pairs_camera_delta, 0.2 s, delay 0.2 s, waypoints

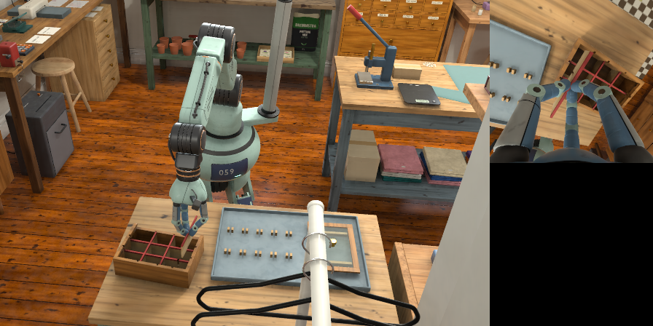R -148 176 1267, -5 93 35, -98 -11 16, 0, tips 0 -10 146, 5 4 146, -6 4 145. Base. Camera 988, 3 -83 -56

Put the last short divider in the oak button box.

position x=-26 y=+9 z=-2 rotation rx=-0.7 ry=+0.2 rz=+0.4 grip=+15 thumb thumb_x=+0 thumb_y=+20 thumb_z=-12 index index_x=-21 index_y=-14 index_z=-18 middle middle_x=+22 middle_y=-14 middle_z=-17 | base forward=+0 left=+0 turn_left=+0.0
